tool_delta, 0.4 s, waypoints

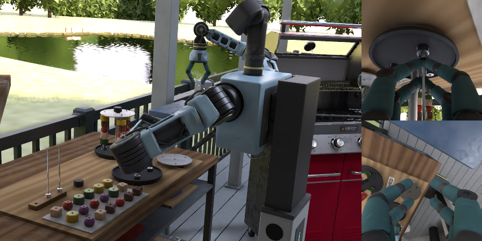R 92 300 1993, 0 100 0, 100 0 -2, 27, tips 19 -22 131, 19 22 131, -19 22 131, -19 -22 131. L -127 567 1585, -20 84 51, -93 0 -37, 1, tips 19 11 129, 19 -6 129, -19 -6 130, -19 5 130. Base. Camera 639, 1 24 97, 100 -6 0

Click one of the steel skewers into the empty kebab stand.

R500500500500500501501t500500500i500500500m500500500r500500500 L506502511499500501499t500492496i500516491m500521488r500479488
